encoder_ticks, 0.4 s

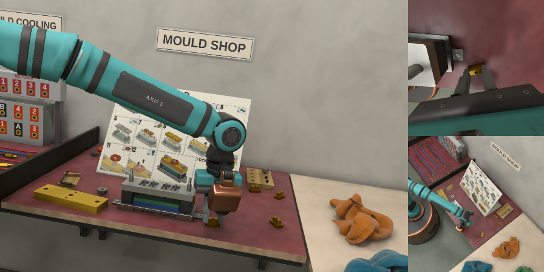R joints 42 14 98 0 68 101, 590 -479 22, 0 0 -100, 60 -80 0, 26. Base. Camera -195 -816 444, 87 43 -24, 47 -88 11
2528,2203,3161,2049,2826,3195,26,0,0,2048

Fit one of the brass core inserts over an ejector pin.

2527,2199,3153,2049,2838,3196,0,0,0,2048
